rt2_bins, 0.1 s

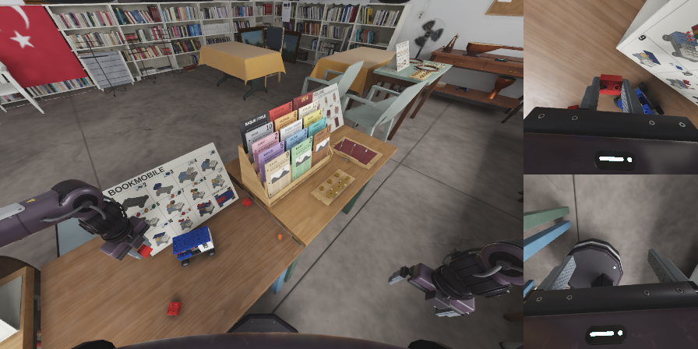R 237 -450 104, -1 0 -100, -63 -77 0, 110. L 361 400 122, 0 0 -100, 94 -34 0, 30. Base. Head 0 46. Camera 134 1 718, 70 0 -72, 0 -100 0

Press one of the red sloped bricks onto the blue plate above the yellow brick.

0 128 128 128 128 128 128 0 132 114 130 128 128 155 255 128 128 128 128 128
